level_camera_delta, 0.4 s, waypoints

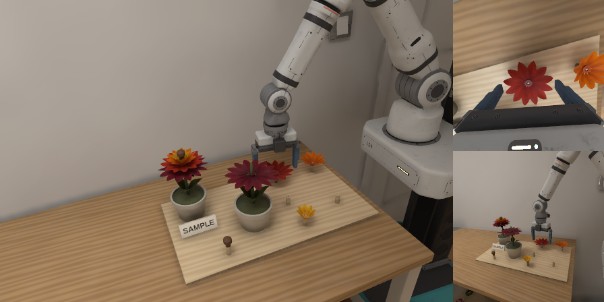R 103 580 826, 0 100 0, 98 0 17, 110. Camera 1449, -4 53 85, 100 8 0

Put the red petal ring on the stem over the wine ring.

R500512500500499500500
